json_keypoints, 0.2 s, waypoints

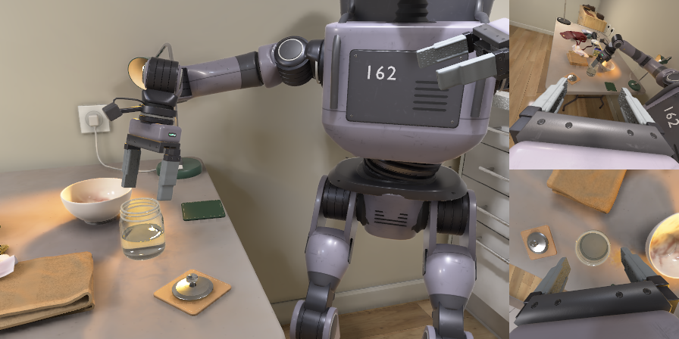R 430 -438 126, 27 -10 -96, -35 -94 0, 94. L 373 44 356, 21 -92 -33, -95 -27 17, 94. Camera 1114 8 441, -89 -30 -34, -32 95 -1
{"right": {"points": [397.9, -425.9, 241.1, 449.8, -384.3, 126.1, 410.2, -491.2, 126.1]}, "left": {"points": [348.1, 155.0, 395.4, 318.8, 28.9, 365.5, 426.9, 59.8, 346.6]}}

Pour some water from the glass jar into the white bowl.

{"right": {"points": [397.8, -426.9, 241.3, 449.7, -385.1, 126.4, 410.5, -492.1, 126.3]}, "left": {"points": [347.9, 155.2, 395.5, 318.7, 29.1, 365.6, 426.8, 60.0, 346.8]}}
